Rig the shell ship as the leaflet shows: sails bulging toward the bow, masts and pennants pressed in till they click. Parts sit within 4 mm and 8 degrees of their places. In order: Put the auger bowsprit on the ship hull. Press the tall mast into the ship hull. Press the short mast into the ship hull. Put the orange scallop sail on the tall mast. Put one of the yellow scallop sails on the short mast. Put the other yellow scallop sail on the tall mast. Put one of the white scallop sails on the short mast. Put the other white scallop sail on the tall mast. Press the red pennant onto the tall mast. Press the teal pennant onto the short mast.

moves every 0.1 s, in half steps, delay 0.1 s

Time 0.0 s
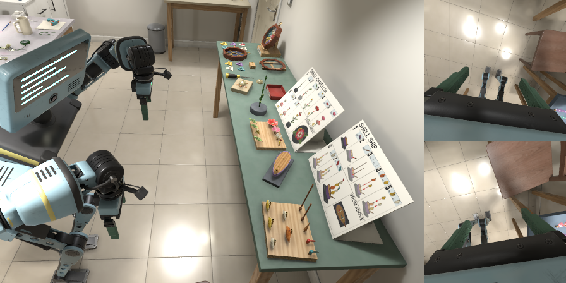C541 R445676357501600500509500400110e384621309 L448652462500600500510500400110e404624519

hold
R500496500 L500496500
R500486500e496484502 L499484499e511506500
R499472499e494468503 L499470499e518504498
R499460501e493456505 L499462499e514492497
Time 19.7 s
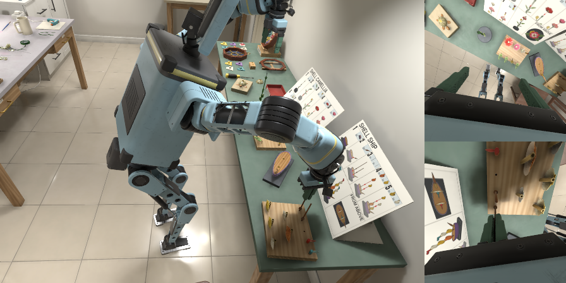C541 R605695398500600499402500479004e547593378 L574614546500600500533500406110e519594586

R500482500
R500468500
R497460506e485478505
R496460534e494470521
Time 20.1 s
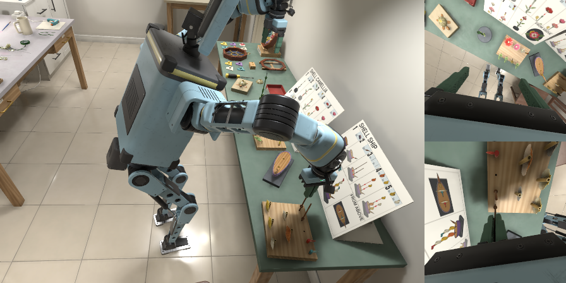C541 R604689399500600500402500479004e544590378 L574614546500600500533500406110e519594586

R496464567e504470531
R494466589e509484522
R493466599e513498515
R493468602e519504518
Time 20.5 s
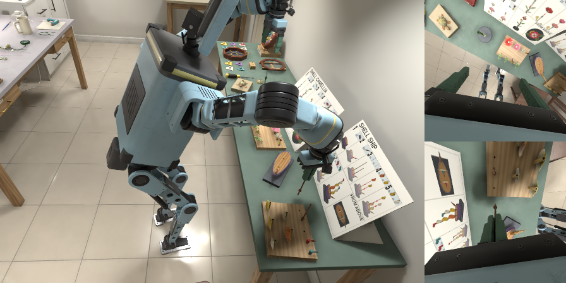C541 R603681417500600499402500479004e546586383 L574614546500600500533500406110e519594586

R494470604e525508520
R493478605501498501500e534516523
R493490605e541524527
R493504605e548530533
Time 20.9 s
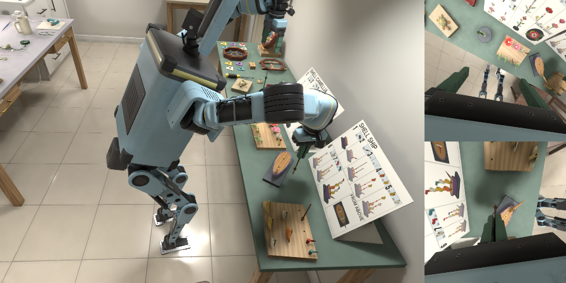C541 R602676440500600499402499478004e554589389 L574614546500600500533500406110e519594586

R493514599e550532538
R495520579e542532534
R494522554e529526524
R497514527e515514511
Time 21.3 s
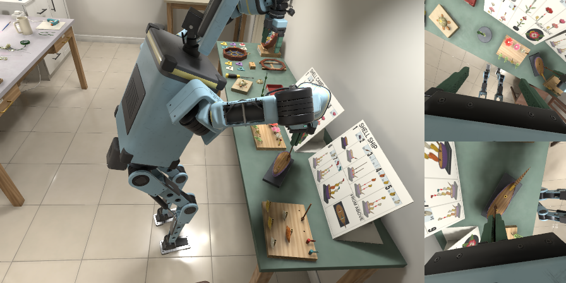C541 R600680457499600499402499478004e563595397 L574614546500600500533500406110e519594586

hold
hold
R500500500
R500500503
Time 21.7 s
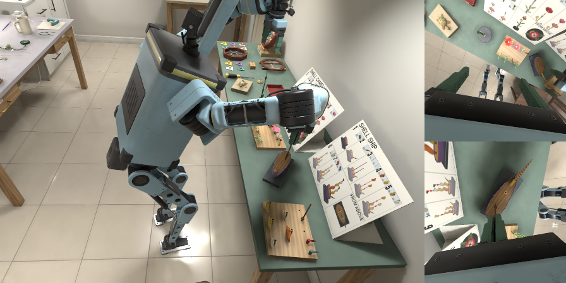C541 R600681458499600500402499478004e564596397 L574614546500600500533500406110e519594586

R496504513500500497500
R492510523e509508511
R495510517e510516504
R500510506e507516495
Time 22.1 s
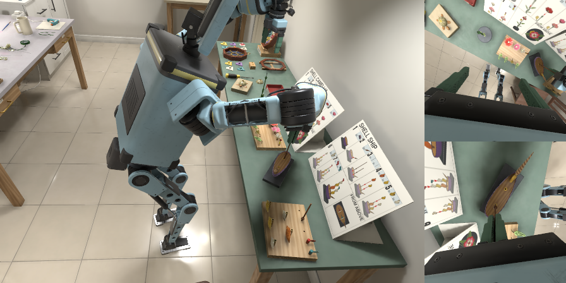C541 R599682462501600500402501478004e565597399 L574614546500600500533500406110e519594586

R501508501e504510496
R500510500
R500508500
hold
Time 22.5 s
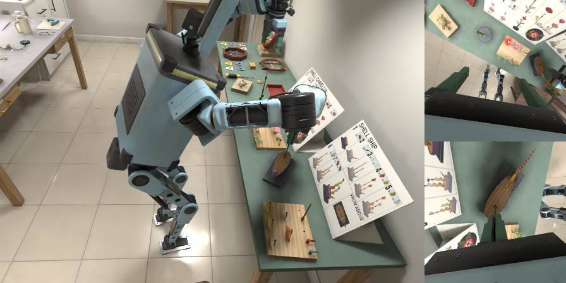C541 R599684462500600500402500478004e566599399 L574614546500600500533500406110e519594586

hold
hold
R500508500
R500518500
R500522500
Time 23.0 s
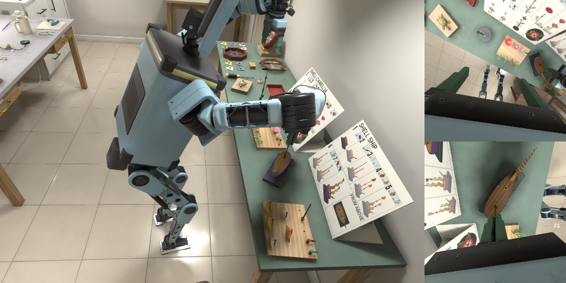C541 R599686462500600500402500478004e566600399 L574614546500600500533500406110e519594586

R500522500
R500520500
R501522499
R501524499
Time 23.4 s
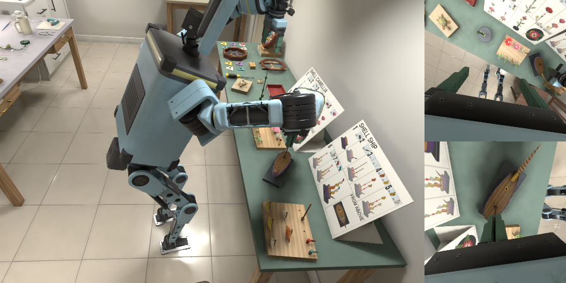C541 R599688462501600500402501478004e567600400 L574613546500600500533500406110e519594586

hold
hold
hold
R500510497
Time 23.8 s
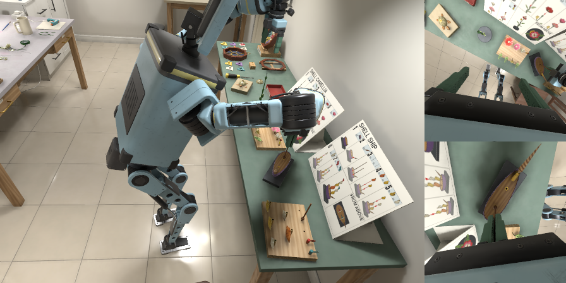C541 R599688462501600500402501478004e567600400 L574614546500600500533500406110e519594587

R500500497
R501498499
hold
hold
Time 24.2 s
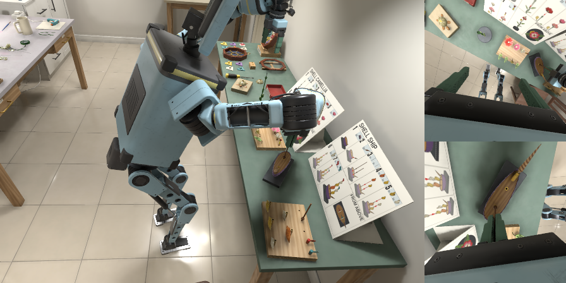C541 R599688462500600500402500478004e567600399 L574614546500600500533500406110e519594586

hold
R501498499499500499524
hold
hold
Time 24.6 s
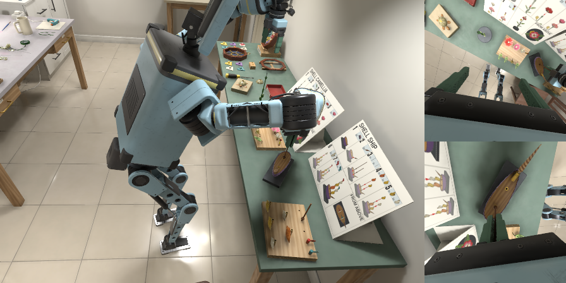C541 R599688462501600500402501478021e567600399 L574614546500600500533500406110e519594586

R500500500500500500500
R499496501
R500472500
R500444500
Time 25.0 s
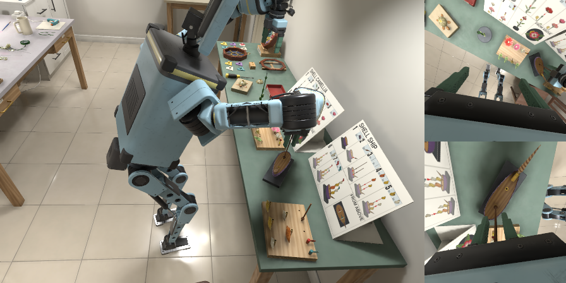C541 R599685462501600500402501478028e566599399 L574614546500600500533500406110e519594586

R500424500
R500416494
R503426470
R507444442e469500447
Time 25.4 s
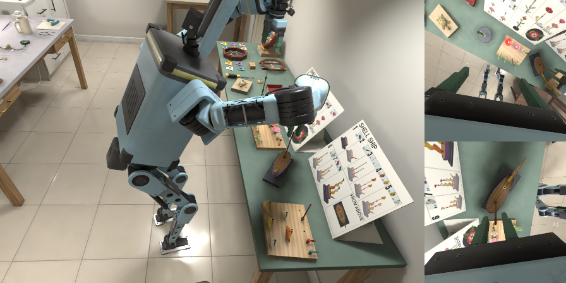C541 R600668459501600500402501478028e561593395 L574614546500600500533500406110e519594586

R511472417e469518433
R510494403e466528428
R510510400e466536431
R509514402e466544433
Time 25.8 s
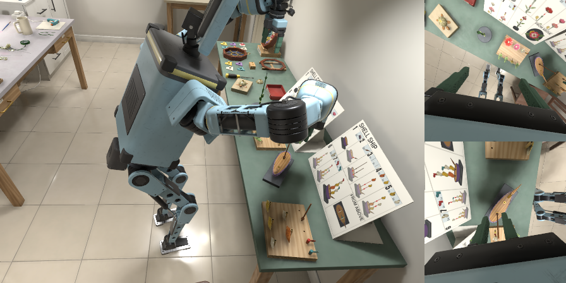C541 R602665439501600501402501478028e553599379 L574614546500600500533500406110e519594586

R507518401
R506524399
R506528402
R506530405
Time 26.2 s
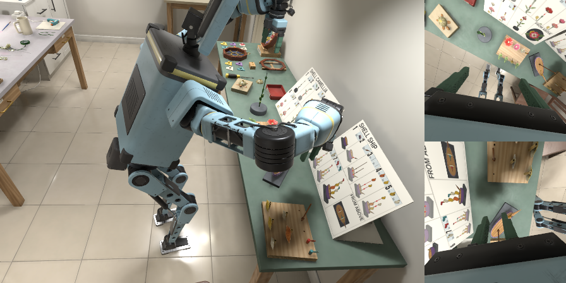C541 R603670417501600501402501478028e545610366 L574614546500600500533500406110e519594586

R505532406
R505538406
R503544411
R504546419497500500500
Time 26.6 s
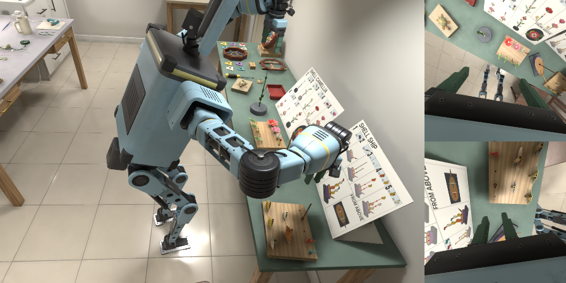C541 R604678397501600500402501479028e537624357 L574614546500600500533500406110e519594586

R503540438
R501534460
R501518482499500499500
hold
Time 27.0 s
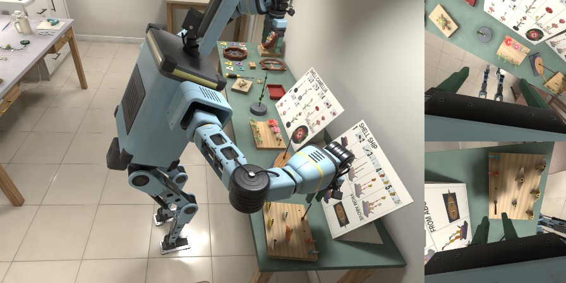C541 R604685387501600499402501479028e533632355 L574614546500600500533500406110e519594586

hold
hold
hold
R500516500
R500534500
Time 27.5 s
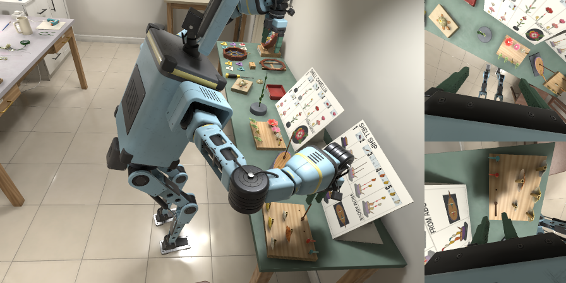C541 R604685387501600499402501479028e533632355 L574614546500600500533500406110e519594586

R499552499
R499566499501502501500
R499572499
R499568499500500500500
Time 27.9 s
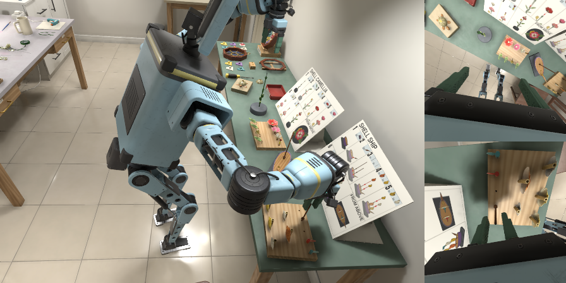C541 R604698387500600500402500479028e534632355 L574614546500600500533500406110e519594586

R500552500
R500536500
R500518500
hold
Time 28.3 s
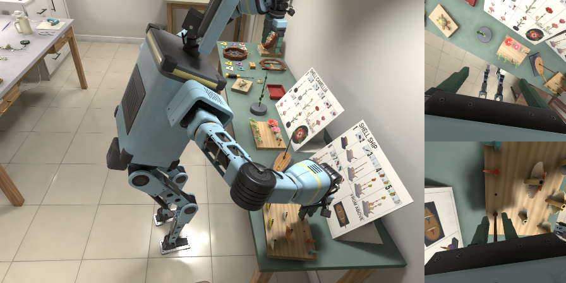C541 R604708387500600499402500479028e536630357 L574614546500600500533500406110e519594586

hold
R500498500500500500472
hold
hold
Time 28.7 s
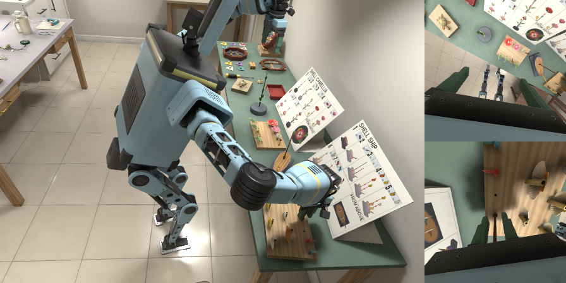C541 R604708387500600499402500479018e536630357 L574614546500600500533500406110e519594586

hold
hold
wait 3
R500492500
R500482500
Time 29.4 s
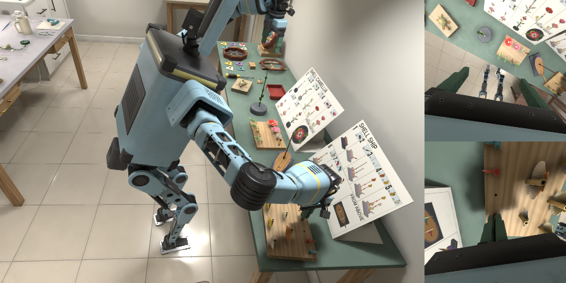C541 R604708387501600499402500479004e536630356 L574614546500600500533500406110e519594586

R501470501
R499462507
R492460536
R484464567e516476509
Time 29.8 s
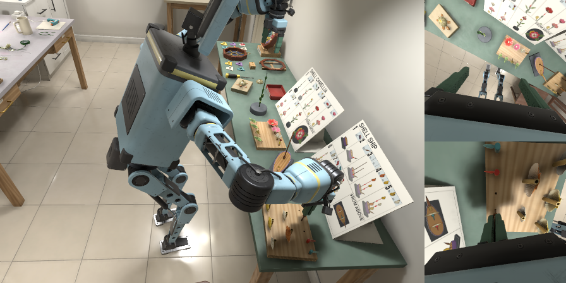C541 R603701388501600499402500479004e535631356 L574614546500600500533500406110e519594586

R481468589e529462519
R477470599
R479470603501498501500
R479472603
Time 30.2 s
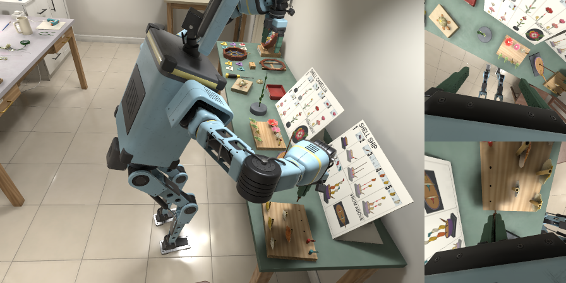C541 R599694408501600499402500479004e542620362 L574614546500600500533500406110e519594586

R479478606
R477488604
R479498603
R482508600
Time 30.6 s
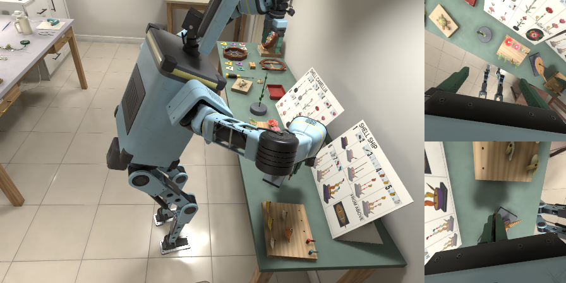C541 R595690431500600499402500478004e554607375 L574614546500600500533500406110e519594586

R484516580
R488516554
R496510528503498500500
hold
